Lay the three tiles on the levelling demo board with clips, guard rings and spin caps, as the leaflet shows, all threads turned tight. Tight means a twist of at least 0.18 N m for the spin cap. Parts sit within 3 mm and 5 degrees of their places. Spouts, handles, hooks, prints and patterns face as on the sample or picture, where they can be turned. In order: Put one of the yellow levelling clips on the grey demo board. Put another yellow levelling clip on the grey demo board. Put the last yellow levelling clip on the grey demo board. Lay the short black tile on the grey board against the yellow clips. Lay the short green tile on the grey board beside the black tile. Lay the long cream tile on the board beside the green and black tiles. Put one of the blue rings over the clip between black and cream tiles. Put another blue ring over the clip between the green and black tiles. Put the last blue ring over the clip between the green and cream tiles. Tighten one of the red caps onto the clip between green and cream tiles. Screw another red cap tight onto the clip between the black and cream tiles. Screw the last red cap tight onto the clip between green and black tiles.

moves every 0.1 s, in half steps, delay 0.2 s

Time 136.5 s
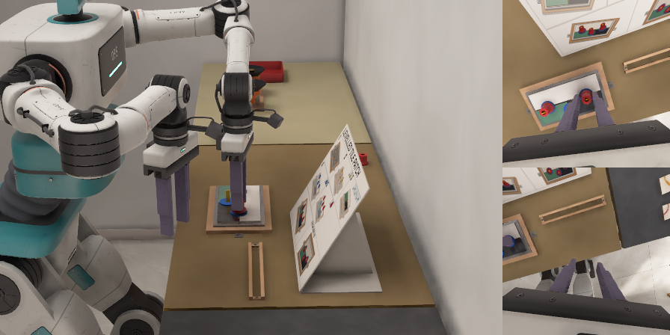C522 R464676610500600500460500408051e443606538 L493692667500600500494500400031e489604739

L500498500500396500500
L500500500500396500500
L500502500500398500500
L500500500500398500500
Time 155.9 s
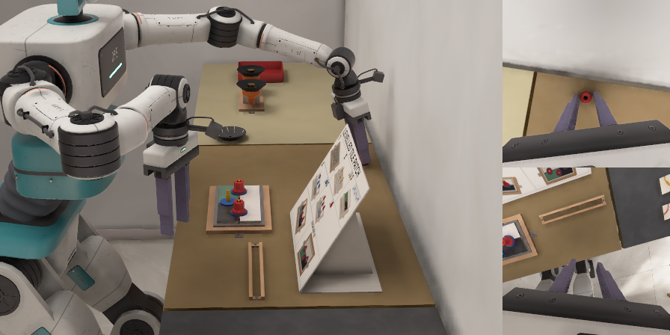C522 R464676610500600500460500408051e443606538 L570698748524597508531500405030e483614757

hold
hold
L500500500500500500490
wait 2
L500488500
L498476499501498498500
L487468490501482498500
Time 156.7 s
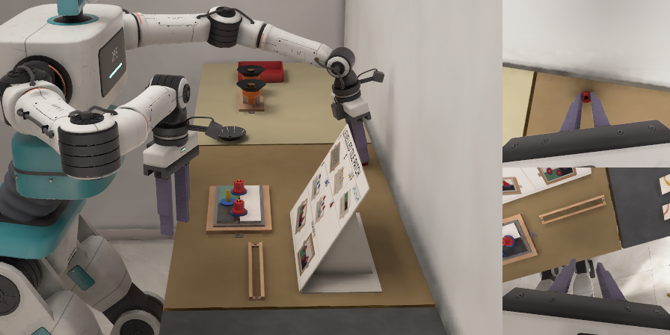C522 R464676610500600500460500408051e443606538 L570697748524597508531500405021e483614757

L472470478500462500500
L462478466499446502500
L453488460499438502500
L450494459500434500500
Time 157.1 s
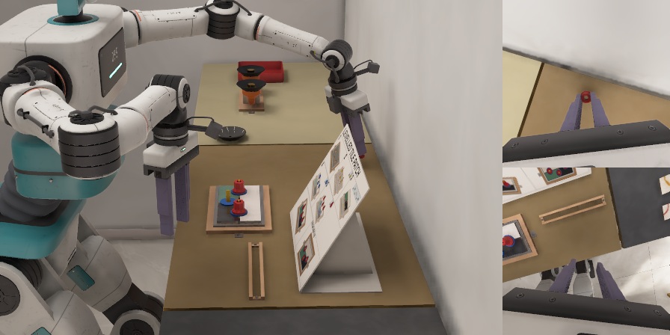C522 R464675610500600500460500408051e443606538 L566691745523596513549500413021e481609760

L450494459500432500500e507482481
L450494459499432502500e509484476
L450494459500432500500e513488473
L450494459500432500500
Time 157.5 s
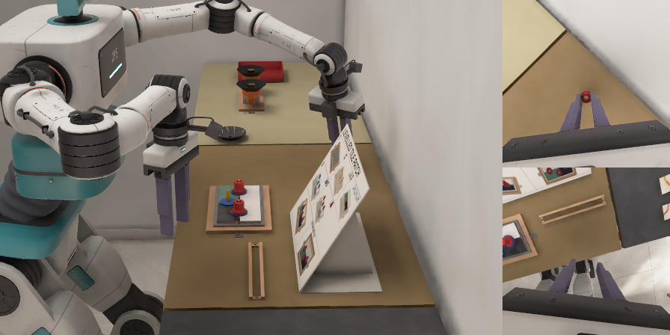C522 R464676610500600500460500408051e443606538 L555689736514596522585500447021e483605757

L450494459500432500500
L451492459498432499500
L451494459498432499500
L450494459499432502500
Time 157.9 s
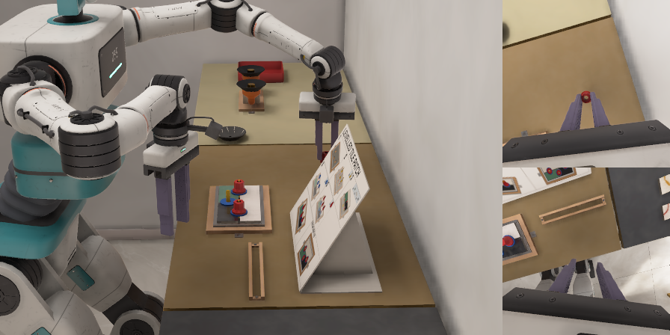C522 R464676610500600500460500408051e443606538 L546688728503596527599500489021e485603752

L450494459499432502500
L451494459500432500500
L450494459500432500500
L450494459500432500500e500492500
